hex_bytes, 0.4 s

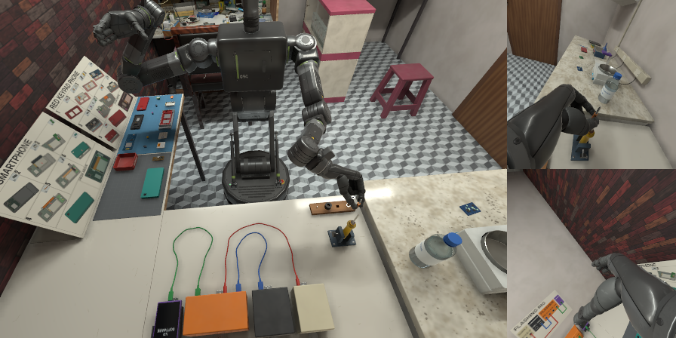R -388 283 719, 35 13 -93, -89 -26 -37, 96, tips 15 -12 123, 21 106 124, 4 106 125, -13 107 122, -28 104 102. L 290 609 334, 29 58 -77, -94 0 -35, 0, tips 15 -38 125, 16 -57 126, 7 -44 69, -10 -41 61, -21 -40 56. Base. Camera 798, -2 79 61, 100 2 0

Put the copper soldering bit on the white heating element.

7FE80380480080080000080080080080080080080080080080080080080080080083580B8E1800800800FFA800800800800800800800800800800800800800800800800800800
